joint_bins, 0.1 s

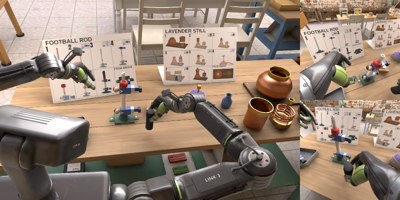R joints -37 102 39 108 117 -42 25, 470 -292 898, -3 57 -82, 100 7 1, 16, tips 15 25 124, 15 69 125, 7 45 63, -9 41 57, -21 41 52. L joints 113 22 -93 89 81 -56 93, 561 -60 1000, 3 -59 -81, -100 -8 2, 25, tips 15 -19 124, 15 -75 125, 6 -44 74, -10 -40 66, -22 -39 60. Torso joints 242. Base. Camera -266 -178 1609, 76 -11 -65, -9 -99 6

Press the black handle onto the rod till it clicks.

123 136 142 121 132 120 134 4 128 128 128 128 128 128 128 128 128 128 128 128 128 128 128 128 128 128 128 127 128 129 68 128 128 128 128 128 128 128 128 128 128 128 128 128 128 128 129 128 128 128
